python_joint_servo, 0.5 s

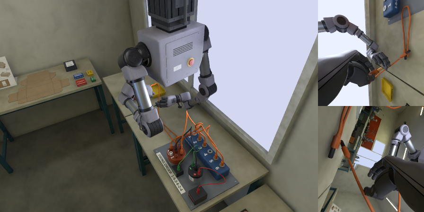R joints -22 3 63 -73 85 -32, 252 -58 955, 77 63 -11, -58 76 30, 30, tips 15 24 124, 23 70 125, 5 69 125, -11 40 66, -27 37 59. L joints -36 4 132 -127 82 38, 226 47 1099, 64 -35 -68, 57 82 11, 8, tips 14 -45 123, 22 -68 125, 5 -67 125, -12 -43 56, -28 -40 50. Torso joints 759. Base. Camera -806 650 1983, 64 -43 -64, -60 -80 -6
right.servo_j([-0.380, 0.047, 1.103, -1.267, 1.488, -0.557])
right.gripper.move(0.030)
right.move_thumb(0.015, 0.024, 0.124)
right.move_index(0.023, 0.070, 0.125)
right.move_middle(0.005, 0.069, 0.125)
right.move_ring(-0.011, 0.040, 0.066)
right.move_little(-0.027, 0.037, 0.059)
left.servo_j([-0.620, 0.066, 2.299, -2.209, 1.433, 0.665])
left.gripper.move(0.008)
left.move_thumb(0.014, -0.045, 0.123)
left.move_index(0.022, -0.068, 0.125)
left.move_middle(0.005, -0.067, 0.125)
left.move_ring(-0.012, -0.043, 0.056)
left.move_little(-0.028, -0.040, 0.050)
torso.move(0.759)
base.move(0.000, 0.000, 0.000)

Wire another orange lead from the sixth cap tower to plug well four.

right.servo_j([-0.435, 0.065, 1.082, -1.216, 1.484, -0.633])
right.move_index(0.022, 0.069, 0.125)
right.move_ring(-0.012, 0.040, 0.066)
right.move_little(-0.027, 0.038, 0.059)
left.servo_j([-0.477, 0.117, 2.304, -1.990, 1.662, 0.594])
left.gripper.move(0.000)
left.move_thumb(0.019, -0.069, 0.110)
left.move_index(0.021, -0.053, 0.121)
left.move_middle(0.005, -0.055, 0.120)
left.move_ring(-0.012, -0.042, 0.056)
left.move_little(-0.027, -0.040, 0.051)
